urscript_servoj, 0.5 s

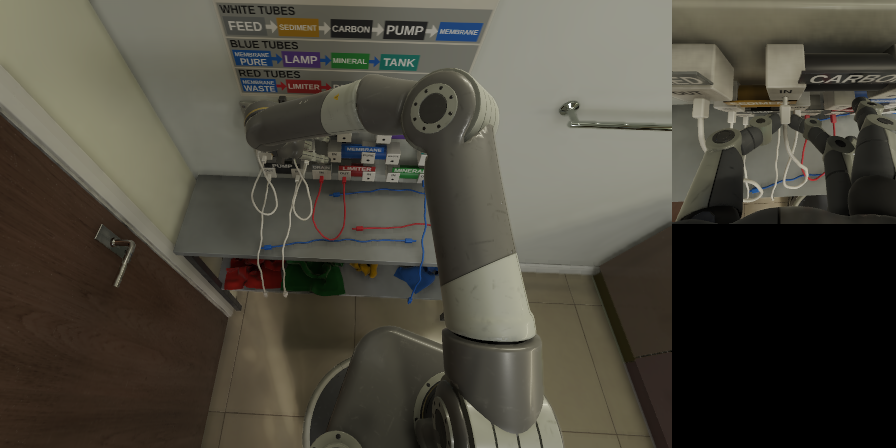R joints -24 61 48 84 104 -62 22, 585 553 1057, 56 15 -81, 26 -96 0, 7, tips 0 -15 175, 30 97 176, 0 15 177, -30 103 174. Torso joints 918. Base. Head 22 60. Camera 2 182 1770, 47 19 -86, 37 -93 0
servoj([-0.4148, 1.0611, 0.8428, 1.4719, 1.8065, -1.0829, 0.3771])
rq_move(244)
set_thumb([0.000, -0.015, 0.175])
set_index([0.030, 0.097, 0.176])
set_middle([0.000, 0.015, 0.177])
set_ring([-0.030, 0.103, 0.174])
set_torso([0.918])
set_base([0.000, 0.000, 0.0000])
set_head([0.3824, 1.0435])

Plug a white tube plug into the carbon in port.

servoj([-0.4924, 1.0086, 0.7202, 1.6413, 1.4449, -1.1389, 0.8251])
rq_move(255)
set_thumb([0.000, 0.006, 0.165])
set_middle([0.000, -0.019, 0.159])
set_ring([-0.030, 0.109, 0.170])
set_torso([0.917])
set_base([0.000, 0.000, -0.0007])
